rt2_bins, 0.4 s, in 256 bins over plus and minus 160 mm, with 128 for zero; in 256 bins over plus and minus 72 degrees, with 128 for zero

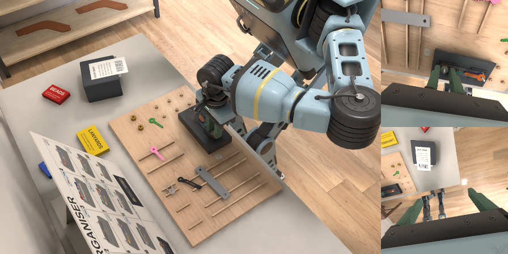R 438 -249 339, 0 0 -100, 0 -100 0, 110. L 417 224 61, 0 0 -100, 1 -100 0, 23. Base. Camera 800 732 860, -33 -54 -78, -84 55 -3

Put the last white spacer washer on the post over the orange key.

0 128 128 128 128 128 128 0 129 130 147 128 128 122 202 128 128 128
